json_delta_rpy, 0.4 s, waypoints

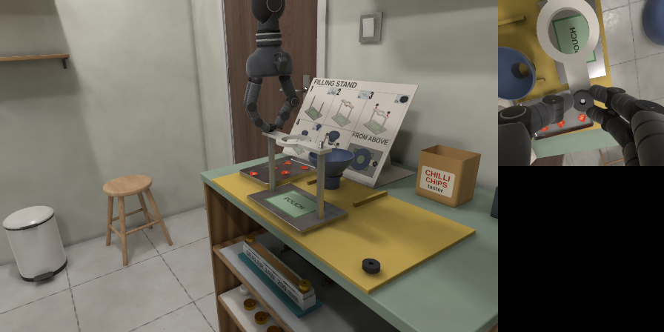R 911 -154 207, 1 1 -100, -79 62 0, 17, tips 0 -21 176, 15 20 177, -15 18 178. Base. Camera 232 -606 386, 74 58 -34, 60 -80 -5

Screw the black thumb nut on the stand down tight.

{"arm": {"position": {"x": -2.5, "y": -0.6, "z": 0.6}, "rotation": {"roll": 0.1, "pitch": 0.6, "yaw": -46.6}, "grip": 0.02, "thumb": {"thumb_x": 0.0, "thumb_y": 9.3, "thumb_z": -3.4}, "index": {"index_x": 0.0, "index_y": -5.5, "index_z": -2.0}, "middle": {"middle_x": 0.0, "middle_y": -5.2, "middle_z": -2.1}}, "base": {"forward": 0.0, "left": 0.1, "turn_left": 0.0}}
